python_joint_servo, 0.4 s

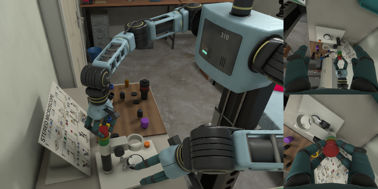R joints 82 0 -90 52 -96 85 -157, 555 11 259, 0 0 -100, 88 48 0, 24, tips 19 -19 131, 19 21 131, -19 21 131, -19 -19 131. L joints 116 79 -121 107 -57 67 25, 444 275 347, 6 -54 -84, 99 12 0, 112, tips 19 66 131, 19 -66 131, -19 -66 131, -19 66 131. Torso joints 856. Base. Camera 623 567 811, -29 -75 -59, -93 36 1
right.servo_j([1.440, 0.008, -1.571, 0.904, -1.673, 1.489, -2.743])
right.gripper.move(0.024)
right.move_thumb(0.019, -0.019, 0.131)
right.move_index(0.019, 0.021, 0.131)
right.move_middle(-0.019, 0.021, 0.131)
right.move_ring(-0.019, -0.019, 0.131)
left.servo_j([2.027, 1.387, -2.106, 1.871, -1.000, 1.178, 0.443])
left.gripper.move(0.112)
left.move_thumb(0.019, 0.066, 0.131)
left.move_index(0.019, -0.066, 0.131)
left.move_middle(-0.019, -0.066, 0.131)
left.move_ring(-0.019, 0.066, 0.131)
torso.move(0.856)
base.move(0.000, 0.000, 0.000)

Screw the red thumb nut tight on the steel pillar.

right.servo_j([1.408, 0.009, -1.513, 0.910, -1.738, 1.513, -1.774])
right.gripper.move(0.003)
right.move_thumb(0.019, -0.004, 0.125)
right.move_index(0.019, -0.004, 0.120)
right.move_middle(-0.019, -0.004, 0.120)
right.move_ring(-0.019, 0.006, 0.120)
left.servo_j([2.027, 1.386, -2.106, 1.871, -1.001, 1.177, 0.443])
